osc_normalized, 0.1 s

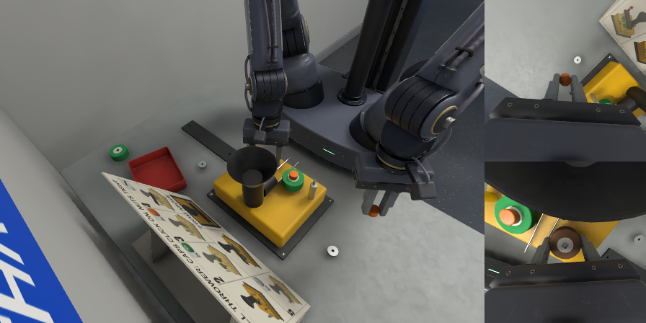R 337 -38 99, 11 8 -99, 59 -81 0, 54. L 347 249 192, 11 8 -99, 59 -80 0, 21. Base. Camera 710 280 676, -44 -48 -76, -70 71 -5

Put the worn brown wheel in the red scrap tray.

[0.001, 0.001, 0.014, 0.000, 0.000, 0.000, 0.20, 0.000, 0.000, 0.000, 0.000, 0.000, 0.000, 1.00, 0.000, 0.000, 0.000]
